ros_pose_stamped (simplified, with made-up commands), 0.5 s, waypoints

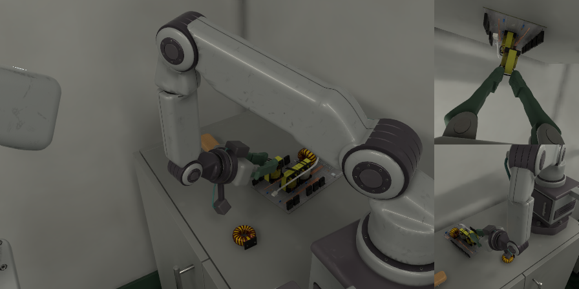R 356 -11 107, 18 -87 -46, 98 20 1, 12. Camera -257 387 721, 72 -34 -61, -47 -88 -6
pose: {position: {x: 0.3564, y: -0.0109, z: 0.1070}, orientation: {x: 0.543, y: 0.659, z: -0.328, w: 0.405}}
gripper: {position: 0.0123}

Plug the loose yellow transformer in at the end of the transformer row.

pose: {position: {x: 0.3508, y: -0.0103, z: 0.0831}, orientation: {x: 0.540, y: 0.666, z: -0.326, w: 0.398}}
gripper: {position: 0.0005}
